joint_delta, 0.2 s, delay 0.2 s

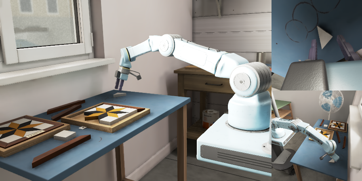R joints 18 68 4 38 -9 81 -101, 775 -160 828, 17 25 -95, 83 -55 0, 50. Torso joints 441. Camera -136 1040 1146, 54 -81 -22, -84 -55 -4

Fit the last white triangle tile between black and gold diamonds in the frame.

R504510505483498512483500
